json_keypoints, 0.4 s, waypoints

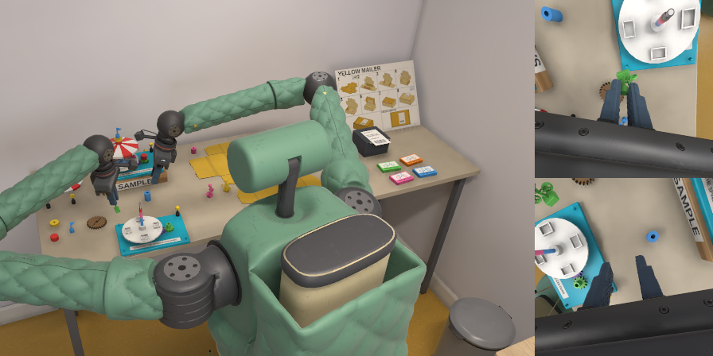R 716 39 140, 12 28 -95, 92 -39 0, 32. L 673 196 134, 10 -15 -98, -80 57 -16, 11. Camera -625 568 1155, 65 -49 -58, -56 -83 6
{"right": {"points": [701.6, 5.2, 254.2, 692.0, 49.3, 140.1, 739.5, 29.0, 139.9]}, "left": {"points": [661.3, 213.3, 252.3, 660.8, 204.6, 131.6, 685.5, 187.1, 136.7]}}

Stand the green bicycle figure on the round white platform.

{"right": {"points": [811.3, -47.3, 245.5, 790.0, -19.4, 127.9, 840.7, -29.3, 127.7]}, "left": {"points": [606.1, 212.4, 237.3, 608.1, 196.4, 117.9, 622.3, 182.5, 121.8]}}
